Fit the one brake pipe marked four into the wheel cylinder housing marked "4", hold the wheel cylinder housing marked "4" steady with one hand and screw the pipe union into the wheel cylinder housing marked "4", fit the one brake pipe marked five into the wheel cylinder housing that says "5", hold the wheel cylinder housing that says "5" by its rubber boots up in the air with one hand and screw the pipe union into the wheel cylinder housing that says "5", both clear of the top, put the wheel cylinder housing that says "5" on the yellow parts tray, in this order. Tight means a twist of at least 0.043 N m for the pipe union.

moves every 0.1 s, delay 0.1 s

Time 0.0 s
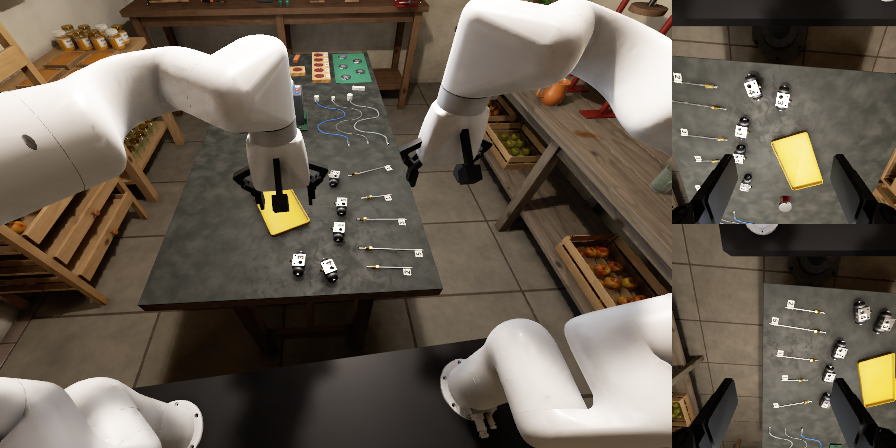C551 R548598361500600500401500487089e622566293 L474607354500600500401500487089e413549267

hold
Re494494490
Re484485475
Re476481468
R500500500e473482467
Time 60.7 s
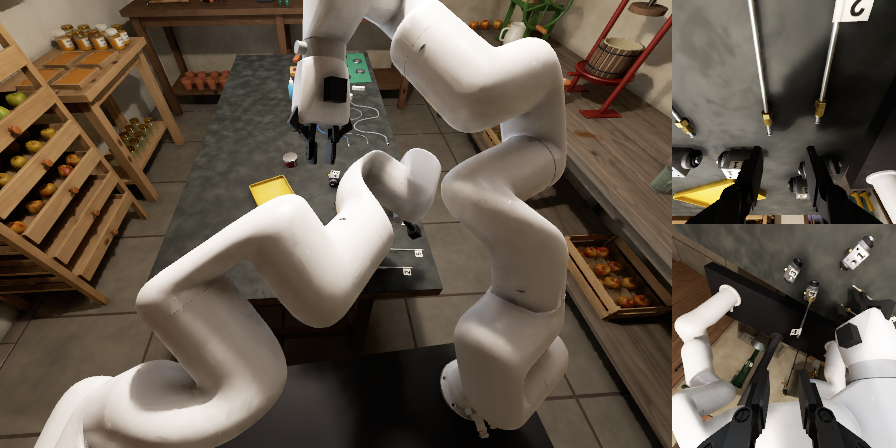C551 R492578364491583445582538543030e549566325 L517651363471596499507501400043e471582280

R511451499508493517500 L500498529500471494500
R511459495508493515500 L500497524501475494500
R512473495508495513500e515476473 L497497520501480496500
R513484496507496512500e519466455 L498497514501484497500
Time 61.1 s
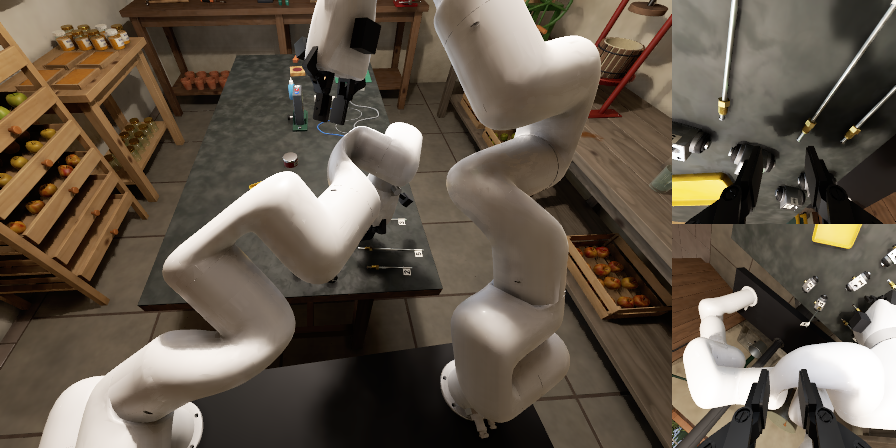C551 R496562362478586454568547556030e554564323 L517650373479597491542500409043e469587292

R519484497508497513500 L497497513501485497500
R516491499508497511500 L498497514501485497500
R517502495510496513500 L494497517502481497500
R523514494514496515500 L494495518503478496500e496502508
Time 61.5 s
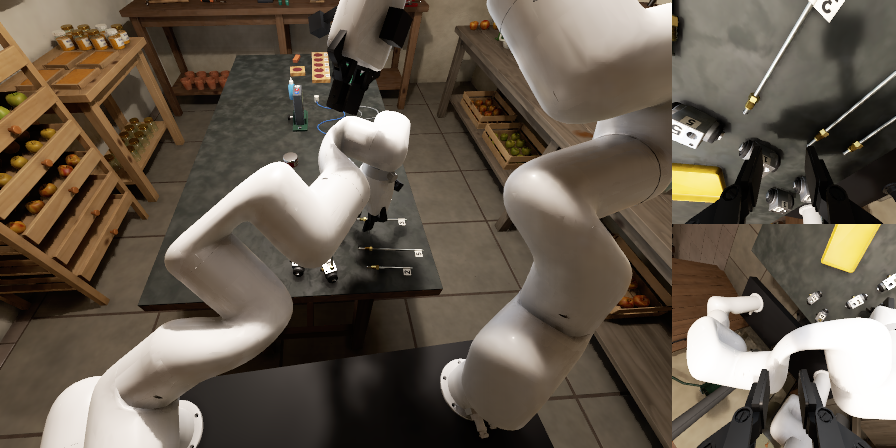C551 R504558361464586463555552566030e565552304 L516649379486598488563500422043e467589298

R526529493516495516500 L493492520504475496500
R524542494516494515500 L489492522504472496500
R500500500500500500500 L500500500500500500500
hold
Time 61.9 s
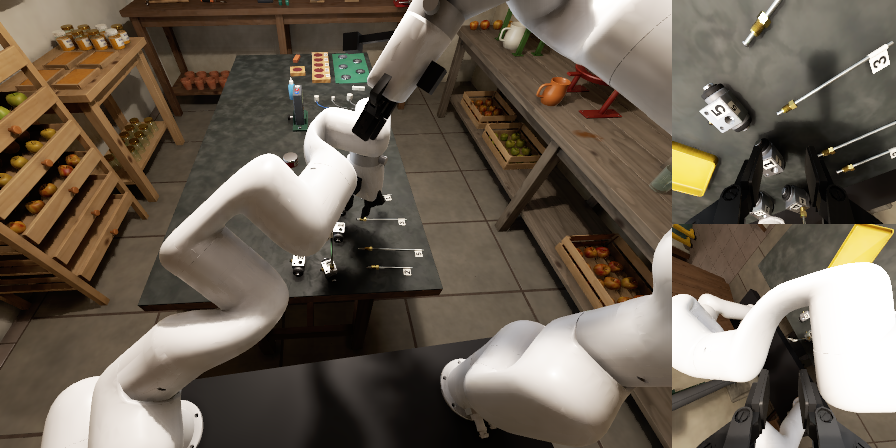C551 R511566360452583473544550575030e578549286 L512646386492599490580501441043e465588300

hold
R505501502 L498498503
hold
hold
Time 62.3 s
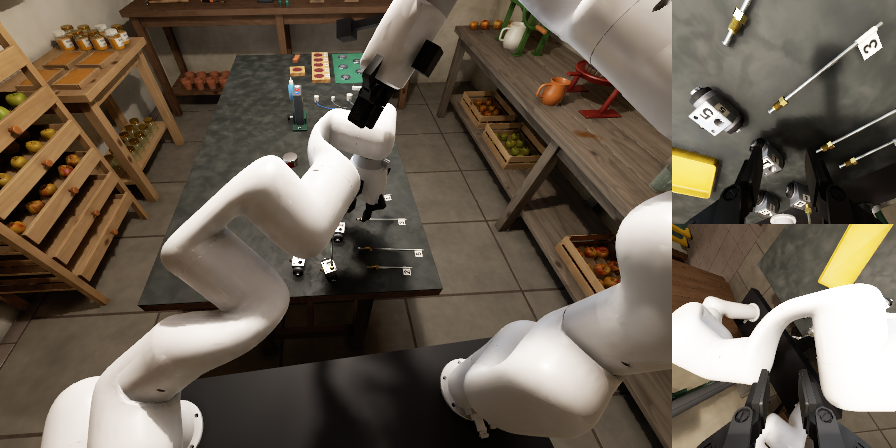C551 R509563359455584471546550574030e576549289 L515647383491599489576500435043e466589299

R505500501 L499500501500500500500
R509501500 L497499503500499500500
R520507499502499500500 L494498506501496500500
R530514499504499501500 L493497508501492499500
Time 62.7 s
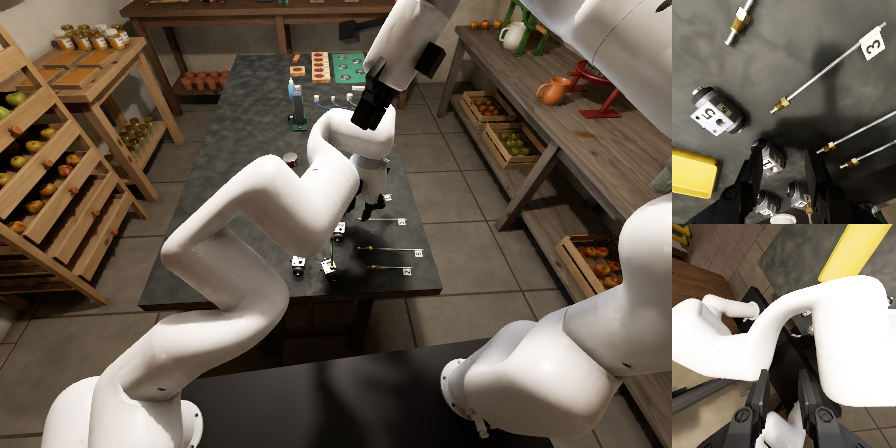C551 R514565359455585472546549574030e577549287 L513647385491599490578500437043e466589300

R535525500508497503500 L491496510502488498500
R535539502513495504500 L489496513503484498500
R529549502516493505500 L490496512504481498500
R523553503517492506500 L490497512504479498500
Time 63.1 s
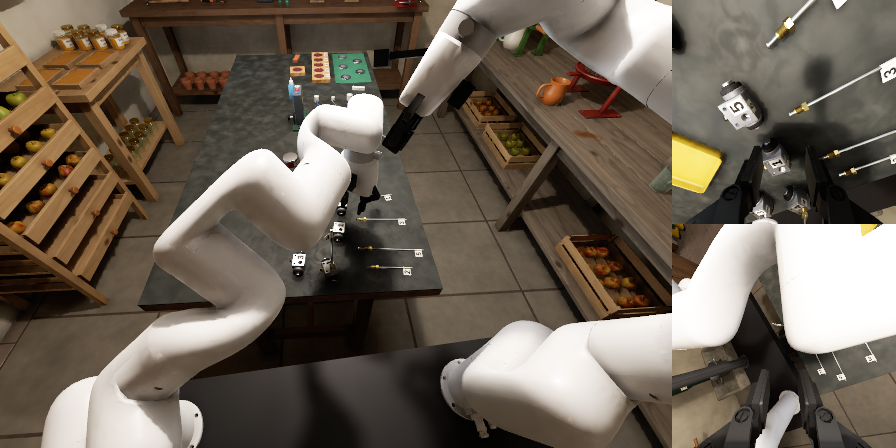C551 R528579360452586483537538584030e588551273 L509646390496600492590500456043e464587300

R515557503516492506500 L489498512505479498500e502496493
R510558503515492507500 L490499511504480499500e503498493
R506560503514492507500 L493500508504483499500e503498494
R503560504514493508500 L493502508503487499500
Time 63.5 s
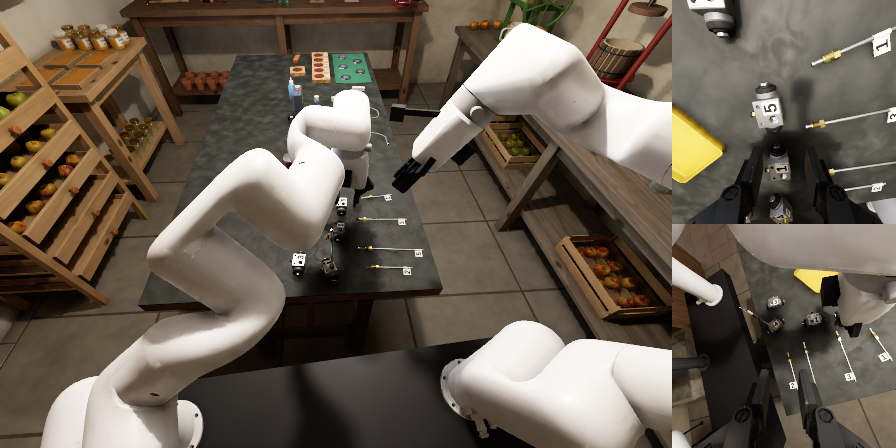C551 R533604362445583494523522595030e596555262 L505645394499600497599500484043e465585297

R499559502513492509500 L494502505502491500500
R498561503512492509500 L496503505502494500500
R495560503511492509500 L497503503
R493561503510493508500
